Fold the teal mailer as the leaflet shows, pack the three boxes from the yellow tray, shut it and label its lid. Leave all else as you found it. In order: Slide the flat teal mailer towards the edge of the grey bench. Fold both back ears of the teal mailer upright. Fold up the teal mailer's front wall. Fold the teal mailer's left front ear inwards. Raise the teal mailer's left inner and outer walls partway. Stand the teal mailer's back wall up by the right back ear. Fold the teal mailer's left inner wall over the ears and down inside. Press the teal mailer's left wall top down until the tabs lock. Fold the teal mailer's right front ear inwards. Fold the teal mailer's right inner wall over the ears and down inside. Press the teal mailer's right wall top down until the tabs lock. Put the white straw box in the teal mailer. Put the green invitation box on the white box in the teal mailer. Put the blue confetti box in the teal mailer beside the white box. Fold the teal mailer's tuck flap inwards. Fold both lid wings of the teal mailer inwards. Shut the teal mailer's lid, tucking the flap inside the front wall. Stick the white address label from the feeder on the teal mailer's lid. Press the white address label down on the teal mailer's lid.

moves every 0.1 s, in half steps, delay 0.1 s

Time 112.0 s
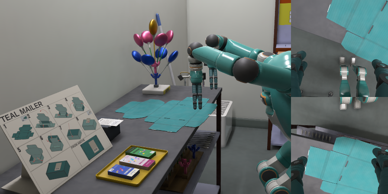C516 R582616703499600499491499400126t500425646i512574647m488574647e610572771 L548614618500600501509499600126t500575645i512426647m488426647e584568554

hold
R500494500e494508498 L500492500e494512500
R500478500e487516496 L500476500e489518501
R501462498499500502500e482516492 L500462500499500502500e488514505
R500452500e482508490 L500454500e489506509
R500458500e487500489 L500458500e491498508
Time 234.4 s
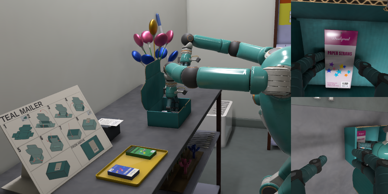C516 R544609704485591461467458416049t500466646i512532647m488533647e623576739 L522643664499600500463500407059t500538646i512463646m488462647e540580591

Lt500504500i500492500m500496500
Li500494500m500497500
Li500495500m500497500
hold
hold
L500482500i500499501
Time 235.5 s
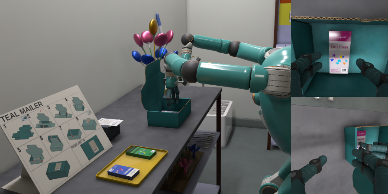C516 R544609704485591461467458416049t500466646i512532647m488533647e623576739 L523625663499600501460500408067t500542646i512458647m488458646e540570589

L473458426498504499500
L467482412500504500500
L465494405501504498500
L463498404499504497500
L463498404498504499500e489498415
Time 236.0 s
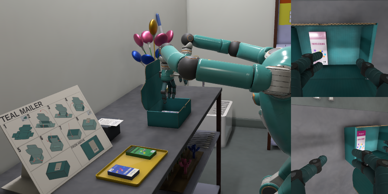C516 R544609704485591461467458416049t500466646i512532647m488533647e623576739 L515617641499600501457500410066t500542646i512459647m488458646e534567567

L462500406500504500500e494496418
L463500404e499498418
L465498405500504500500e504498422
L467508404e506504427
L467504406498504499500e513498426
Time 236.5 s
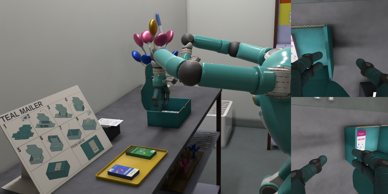C516 R544609704485591461467458416049t500466646i512532647m488533647e623577739 L505617615499600500453500412066t500542646i512459647m488458646e534567544

L469512404498504499500
L470514402500504500500
L470514402500504500500
L469512404
L469512404498502499500
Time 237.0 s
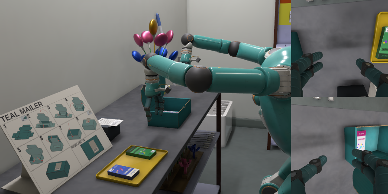C516 R544609704485591461467458416049t500466646i512532647m488533647e623576739 L497620588500600500450500413066t500542646i512459647m488458646e539568525

L469512404498504499500e526494450
L469512404500504500500
L470512402500504500500
L473514407500504500500
L474512416
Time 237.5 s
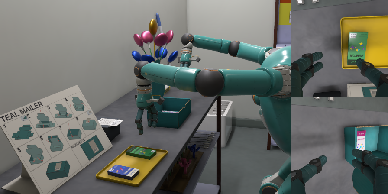C516 R544609704485591461467458416049t500466646i512532647m488533647e623576739 L488623561500600500447500415066t500542646i512459647m488458646e546568512

L481508440498502499500
L492502472
L497500495
hold
hold
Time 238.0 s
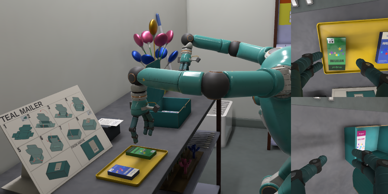C516 R544609704485591461467458416049t500466646i512532647m488533647e623576739 L485625551500600500446500416066t500542646i512459647m488458646e547569510

L493524510500496500500
L486548519500492500500
L487556515500492500500
L493552508
L497540503e497508503
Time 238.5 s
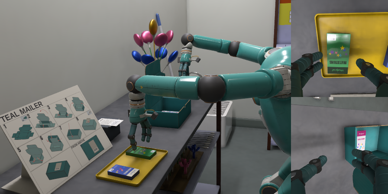C516 R544609704485591461467458416049t500466646i512532647m488533647e623576739 L482636554500600500450500413066t500542646i512459647m488458646e545573513

L499526502
L497510491
L495506482
L496516486
L499526496
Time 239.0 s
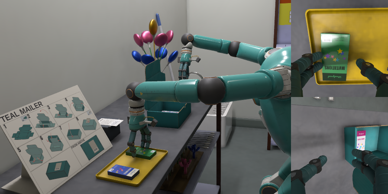C516 R544609704485591461467458416049t500466646i512532647m488533647e623576739 L482640552500600500450500413067t500542646i512458646m488458646e545574513

L499524497
L498510499
hold
hold
Lt500495499i500505500m500505500
L500502500
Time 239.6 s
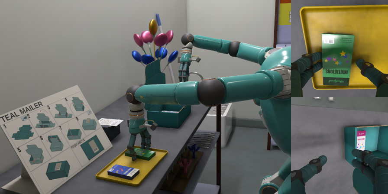C516 R544609704485591461467458416049t500466646i512532647m488533647e623576739 L481642552500600501450501413065t500542646i512459646m488459646e544575513

Lt500495500
L501500498t500495500i500505500m500505500
Lt500495500i500505500m500505500
L498494499t500495500i500505500m500505500
L500474500t500501500i500501500m500501500
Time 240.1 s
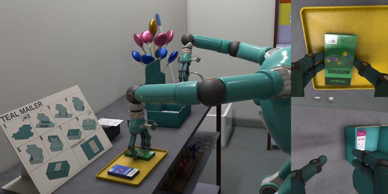C516 R544609704485591461467458416049t500466646i512532647m488533647e623576739 L482642551500600500450500413053t500535645i512465646m488464646e544575513

L501450504t500497500i500502500m500502500
L511434526t500493499i500504500m500504500
L519432554t500490498i500506499m500506499
L528450576500504500500
L534472591500508500500t500491498i500508499m500508499e483488528
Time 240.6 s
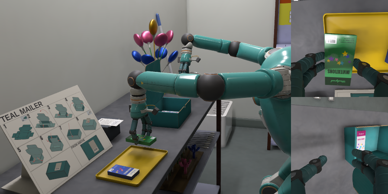C516 R544609704485591461467458416049t500466646i512532647m488533647e623576739 L485627562500600500449500414051t500534645i512465647m488465646e544570515

L535482597500510500500e480490536
L535482597500508500500e481494540
L537484596500508500500e479496546
L537484596500508500500e480494550
L536484597501508498500
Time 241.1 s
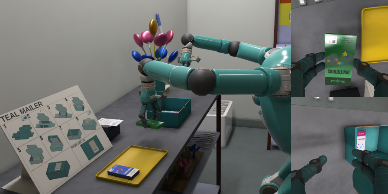C516 R544609704485591461467458416049t500466646i512532647m488533647e623576739 L495622588499600499442499418051t500534645i512465647m488465646e538568527

L536486597501506498500
L537486596502506501500
L536486597
L536488597500498500500e488490578
L536492597500490500500
